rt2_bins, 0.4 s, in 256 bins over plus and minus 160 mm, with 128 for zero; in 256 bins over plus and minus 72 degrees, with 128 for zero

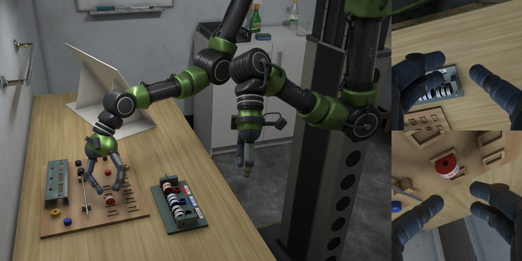R 661 27 69, 6 66 -75, -92 33 22, 26, tips 0 -22 145, 12 21 147, -12 21 147. L 362 240 190, 0 0 -100, 42 91 0, 25, tips 0 22 145, 12 -20 146, -12 -21 147. Base. Camera 796 926 710, -36 -81 -47, -92 40 1

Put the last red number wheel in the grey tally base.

0 128 128 104 128 128 128 201 128 128 128 128 128 128 128 128 128 128 128 128 128 128 128 204 128 128 128 128 128 128 128 128 128 128 128 128
